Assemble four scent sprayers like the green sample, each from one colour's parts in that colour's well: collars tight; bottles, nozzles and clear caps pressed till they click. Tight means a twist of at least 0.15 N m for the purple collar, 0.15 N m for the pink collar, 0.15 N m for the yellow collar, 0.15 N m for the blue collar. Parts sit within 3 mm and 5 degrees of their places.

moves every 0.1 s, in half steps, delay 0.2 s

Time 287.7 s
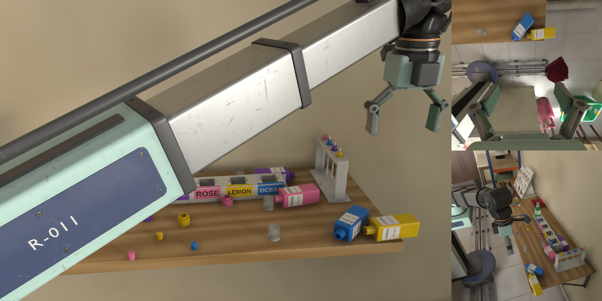C524 R578560402500600500600500507096e558511389

hold
R500496500
R500486500e500484500
R500468500e500468500
R500450500e500450502
R500438500e500440502
R500434500e500434500
R500436500e500436502
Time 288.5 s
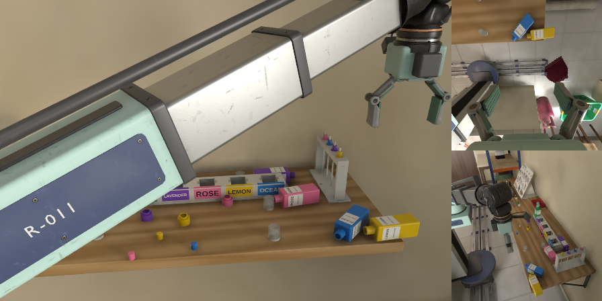C524 R578554402500600500600500507096e558504389

R500440500e500440500
R500444500e500444500
R500444500e500444500
R500444500e500444500
R500446500e500446500
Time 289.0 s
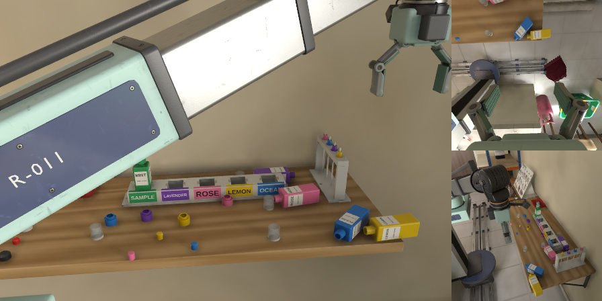C524 R578542402500600500600500507096e558493389

R500456500e500454500
R500472500e500470498
hold
hold
R500498500
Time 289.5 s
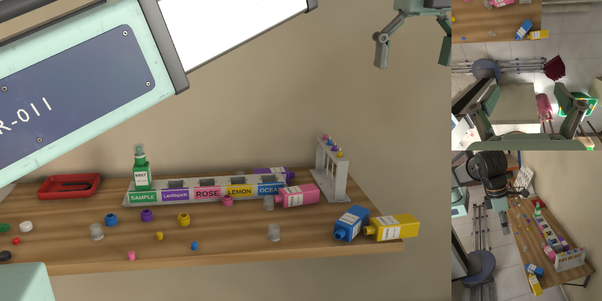C524 R578531402500600500600500507096e558482389

hold
hold
hold
R480496520500500500495
R457492541500500500488
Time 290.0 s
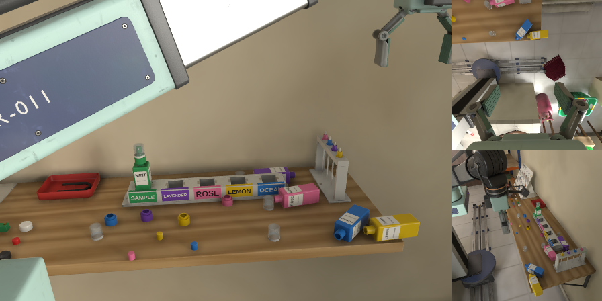C524 R578531402500600500600500507096e558482389

R429486567
R414484578500500500482
R404484586
R402488590500500500493
R400492590
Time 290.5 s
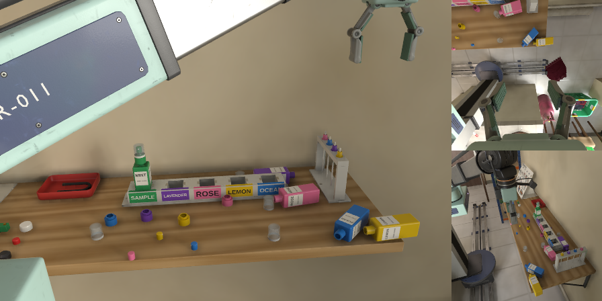C524 R565529414500600500600500507078e545480400

R402496590500500500493
R402496590
R402498590502500502493
R402498590
R402500590500500502493
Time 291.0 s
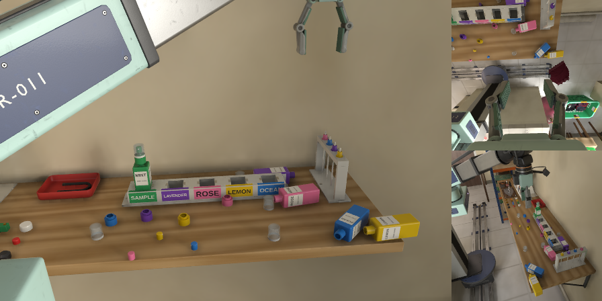C524 R543527434501600500600499507056e527479417

R402506590500500500500
R402514590500500500494
R404528588
R408542584502500500495
R414560580
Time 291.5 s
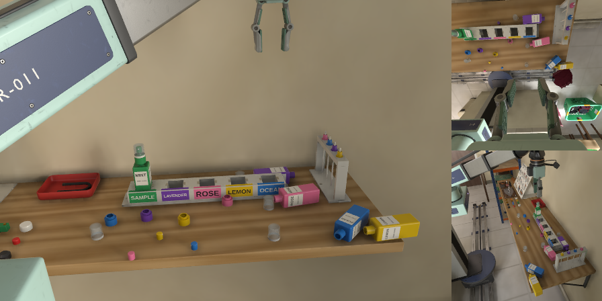C524 R523529453500600500600500506043e509481434

R421572574500500502495
R427588567500500502500
R435596561
R443608551502500500497
R451614545502500500495
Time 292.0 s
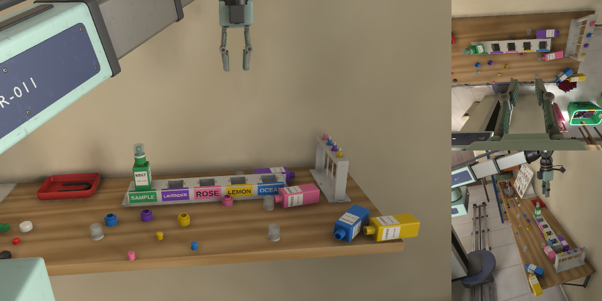C524 R506545469500600499600500506032e494495447

R457618539
R463622533
R467624529
R471626525500500500496
R474628523
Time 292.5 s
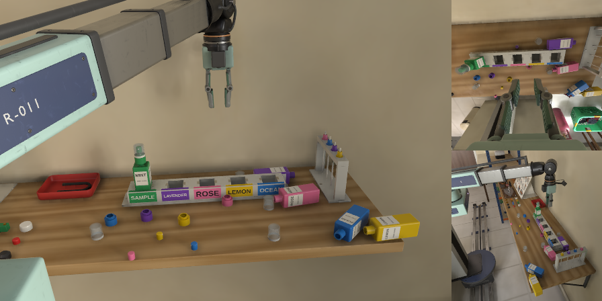C524 R497571477500600500600500506027e486517454

R476628524
R474628523
R476628524500500500497
R476628524
R476624522
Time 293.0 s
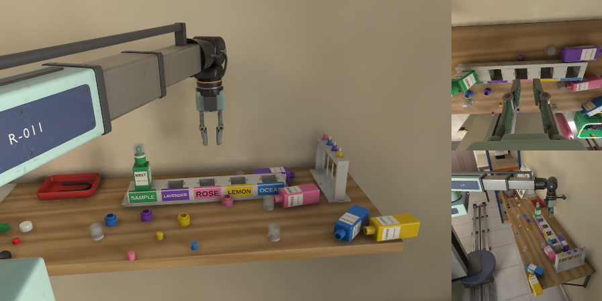C524 R492596482500600500600500506021e482536458

R478604520
R484580514
R490550510
R496528504
R498512502
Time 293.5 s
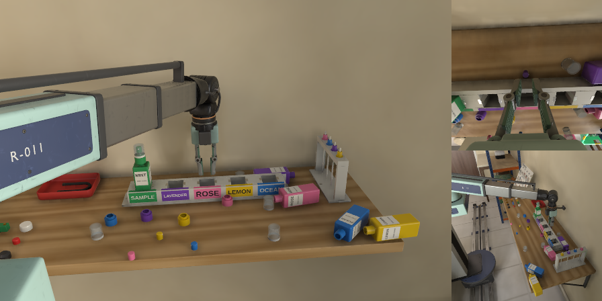C524 R487618486500600500600500506020e478557463

hold
hold
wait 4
R500514500
R500530502
R500540502
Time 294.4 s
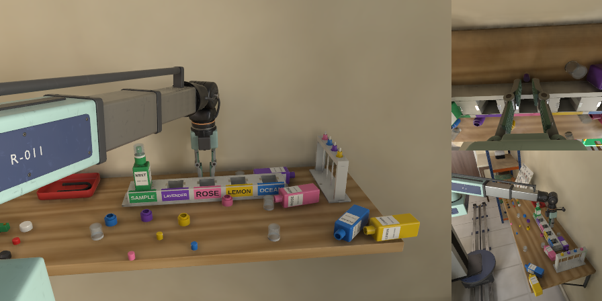C524 R487621486500600500600500506020e478561463

R500540502
R500526500
R500514500
hold
R500502500
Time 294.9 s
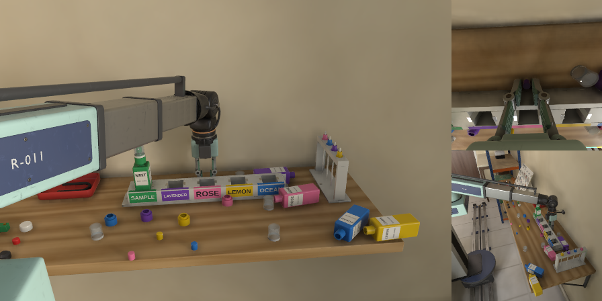C524 R487628486500600500600500506020e478567463

R500502500500498500480
hold
R500500500
hold
hold
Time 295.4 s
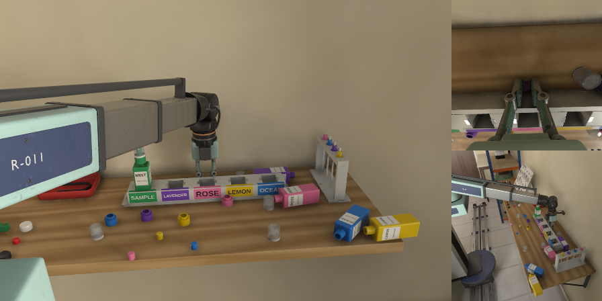C524 R487628486500600500600500507013e478567463

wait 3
R500472500
R500440498
R500408494
R500398480
R503422446
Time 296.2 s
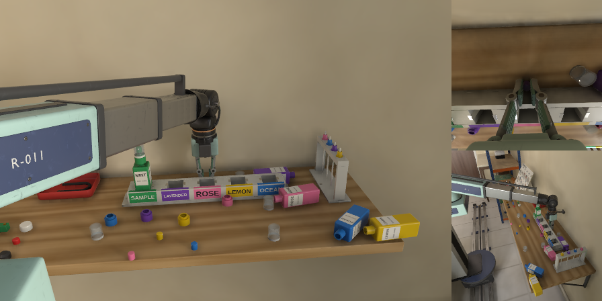C524 R487625486500600500600500507013e478563463

R506454406
R508486378
R509506370
R506538388
R506566414
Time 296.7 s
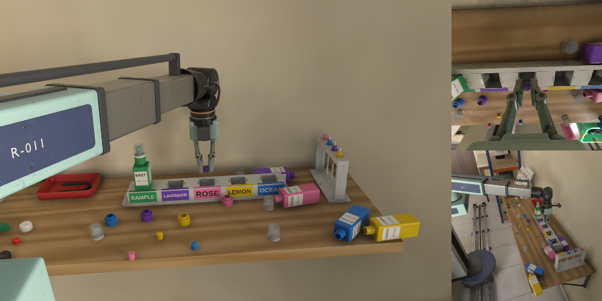C524 R488610471500600500600500507013e478551445

R503584450
R502582478
R502564494
R502542500
R500522500
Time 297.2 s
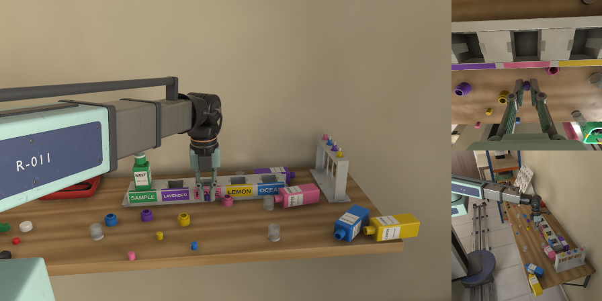C524 R488624456500600500600500507013e478564434

hold
R500504500
hold
hold
hold
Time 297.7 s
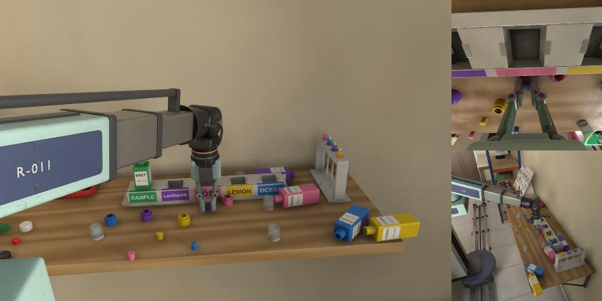C524 R489628456500600500600500507013e478566434

R500500500500500500510
hold
hold
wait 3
R500474498500502500500
R508450496502504498505
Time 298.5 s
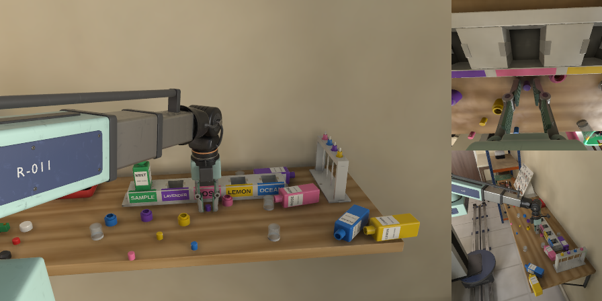C524 R489628456500600500600500507023e478566434

R538440481510512492500
R573452465518522486510
R599472450524530482500
R611482446528534481505
R615488444530536481500
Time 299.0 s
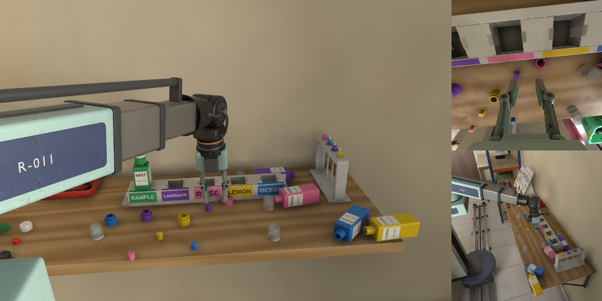C524 R496620453505600506600495499033e481559429

R615488444530536481505
R615488444532536483500
R615488444534534485505
R615488442534534487500
R617488442536534487505
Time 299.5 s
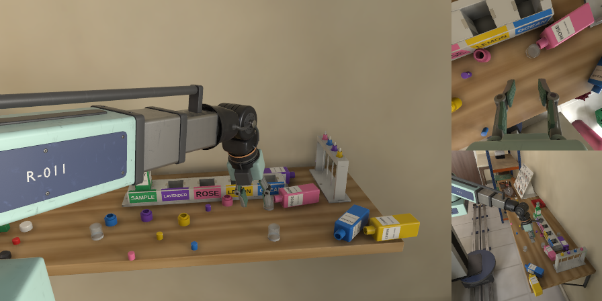C524 R523616440523594526594486468049e495559405

R617488442536534487500
R615488444538532489505
R615488444540530491500
R611488446540528491500
R595490452534524493500
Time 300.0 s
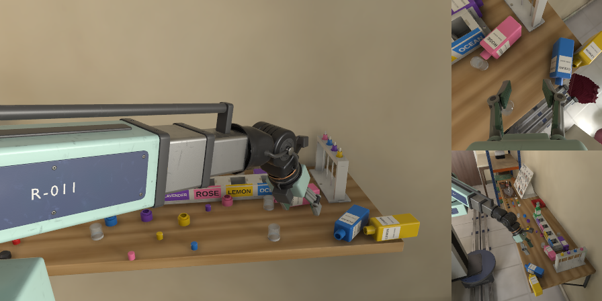C524 R548614428539581543582491443059e508562387

R573492463526518495500
R544496477516512496500
R524498488508506498503
hold
hold
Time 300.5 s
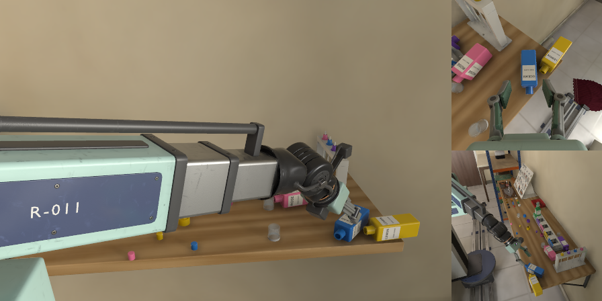C524 R562613420547571552574500433059e515565377

R500500500
R500500500
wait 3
R506518506
R510536510
R516554516
R518558518
